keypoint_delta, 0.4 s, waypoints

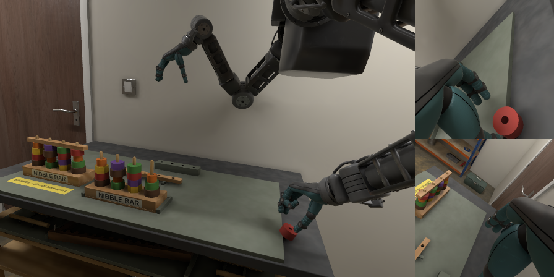R -143 -2 954, 0 100 0, -96 0 26, 96, tips 15 -12 123, 21 106 124, 4 106 125, -13 107 122. L 251 339 568, -36 93 10, 22 19 -96, 53, tips 15 -13 124, 24 -80 125, 6 -81 125, -10 -41 66. Base. Camera 400, 2 23 97, 100 -7 0

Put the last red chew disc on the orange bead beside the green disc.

R500500500 L501509501500501495498499504t500500500i500500500m500500500r500500499 B500500500
